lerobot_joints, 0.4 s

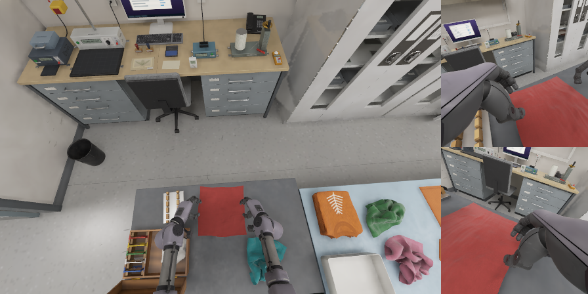R joints -18 -6 78 37 -28 -28, 291 -131 870, -3 37 -93, 100 7 0, 43, tips 15 18 125, 23 76 125, 5 76 126, -11 40 66, -27 37 60. L joints -26 -7 94 43 -32 -30, 297 110 940, 9 -46 -88, -99 4 -13, 43, tips 15 -18 124, 23 -76 125, 5 -76 125, -11 -40 66, -27 -37 59. Torso joints 776. Base. Camera 220 -2 1866, 41 -1 -91, -3 -100 0
{"right_j1.pos": -18.1, "right_j2.pos": -5.8, "right_j3.pos": 77.9, "right_j4.pos": 36.9, "right_j5.pos": -28.4, "right_j6.pos": -28.5, "right_grip.pos": 45, "right_thumb_x.pos": 15.3, "right_thumb_y.pos": 18.2, "right_thumb_z.pos": 124.5, "right_index_x.pos": 23.1, "right_index_y.pos": 76.3, "right_index_z.pos": 125.1, "right_middle_x.pos": 5.0, "right_middle_y.pos": 76.0, "right_middle_z.pos": 125.8, "right_ring_x.pos": -11.3, "right_ring_y.pos": 40.0, "right_ring_z.pos": 65.7, "right_little_x.pos": -27.0, "right_little_y.pos": 37.4, "right_little_z.pos": 59.9, "left_j1.pos": -25.7, "left_j2.pos": -7.4, "left_j3.pos": 94.2, "left_j4.pos": 42.7, "left_j5.pos": -31.7, "left_j6.pos": -30.5, "left_grip.pos": 45, "left_thumb_x.pos": 14.7, "left_thumb_y.pos": -18.1, "left_thumb_z.pos": 124.3, "left_index_x.pos": 23.1, "left_index_y.pos": -76.2, "left_index_z.pos": 124.9, "left_middle_x.pos": 5.0, "left_middle_y.pos": -76.1, "left_middle_z.pos": 125.2, "left_ring_x.pos": -11.3, "left_ring_y.pos": -39.9, "left_ring_z.pos": 65.6, "left_little_x.pos": -27.0, "left_little_y.pos": -37.3, "left_little_z.pos": 59.1, "t1.pos": 776.3, "forward.pos": 0.0, "left.pos": 0.0, "turn_left.pos": 0.0}

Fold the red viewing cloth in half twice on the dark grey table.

{"right_j1.pos": -17.8, "right_j2.pos": -7.3, "right_j3.pos": 77.5, "right_j4.pos": 35.4, "right_j5.pos": -28.3, "right_j6.pos": -28.7, "right_grip.pos": 45, "right_thumb_x.pos": 15.3, "right_thumb_y.pos": 18.3, "right_thumb_z.pos": 124.3, "right_index_x.pos": 23.3, "right_index_y.pos": 75.7, "right_index_z.pos": 125.0, "right_middle_x.pos": 5.0, "right_middle_y.pos": 75.3, "right_middle_z.pos": 125.5, "right_ring_x.pos": -11.2, "right_ring_y.pos": 40.0, "right_ring_z.pos": 66.1, "right_little_x.pos": -27.0, "right_little_y.pos": 37.4, "right_little_z.pos": 60.0, "left_j1.pos": -25.7, "left_j2.pos": -7.4, "left_j3.pos": 94.2, "left_j4.pos": 42.7, "left_j5.pos": -31.7, "left_j6.pos": -30.5, "left_grip.pos": 45, "left_thumb_x.pos": 14.8, "left_thumb_y.pos": -18.2, "left_thumb_z.pos": 124.3, "left_index_x.pos": 23.6, "left_index_y.pos": -76.2, "left_index_z.pos": 124.9, "left_middle_x.pos": 5.0, "left_middle_y.pos": -76.1, "left_middle_z.pos": 125.1, "left_ring_x.pos": -11.6, "left_ring_y.pos": -39.5, "left_ring_z.pos": 65.2, "left_little_x.pos": -27.3, "left_little_y.pos": -37.3, "left_little_z.pos": 59.2, "t1.pos": 776.3, "forward.pos": 0.0, "left.pos": -10.6, "turn_left.pos": -0.4}
